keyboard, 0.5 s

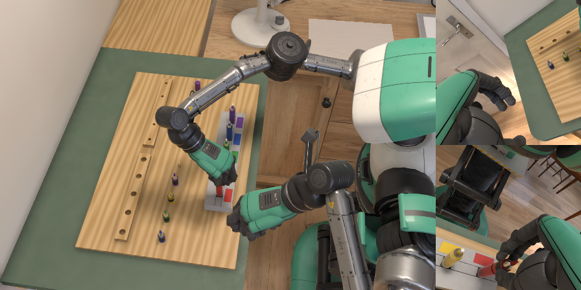R 1 1002 658, 0 100 0, 94 0 -35, 9, tips 15 33 124, 24 56 126, 6 58 125, -10 40 63, -21 39 57. L 75 841 442, 1 100 1, 100 -1 -1, 42, tips 15 -18 124, 23 -75 125, 6 -75 125, -10 -40 66, -21 -39 59. Base. Camera 1121, 0 80 60, 100 0 0

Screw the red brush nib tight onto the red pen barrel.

R> d1 f1 w1 e53 x9 thumb 0 -1 0 middle 0 -1 0 ring 0 0 -5 little -1 1 -3
